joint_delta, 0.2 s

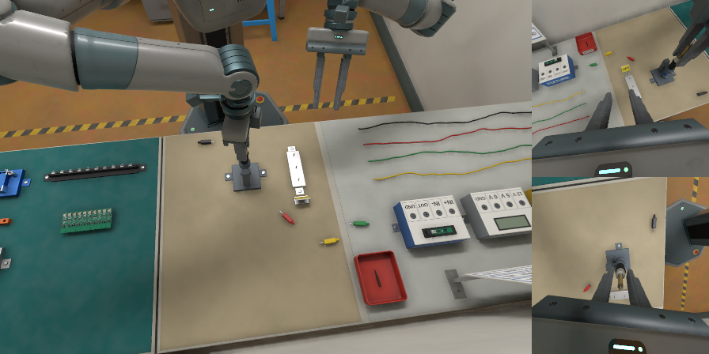R joints -64 143 61 121 -78 69 -156, 508 -175 148, 0 0 -100, -79 61 0, 30. L joints 71 31 -59 138 -119 100 58, 525 53 208, 48 -32 -82, -56 -83 0, 40. Torso joints 616. Base. Camera 856 -319 777, -36 22 -90, 50 87 1

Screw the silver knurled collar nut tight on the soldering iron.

R511504486504500487677470 B500500500
